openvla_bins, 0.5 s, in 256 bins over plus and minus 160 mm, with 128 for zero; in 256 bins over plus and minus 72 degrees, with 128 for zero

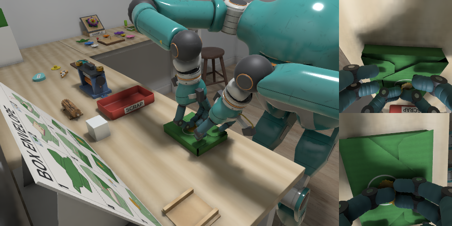R 70 36 701, 13 82 56, 82 -41 40, 0, tips 0 -9 129, 12 6 130, -12 5 130. L 110 49 660, -21 53 82, -81 37 -45, 40, tips 0 29 130, 12 -28 131, -12 -28 131. Base. Camera 436, -7 -85 -53

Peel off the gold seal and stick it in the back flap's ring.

128 128 128 128 128 128 0 128 128 128 128 128 128 128 128 128 128 128 130 128 128 128 81 128 128 128 128 128 128 128 128 128 128 128 128
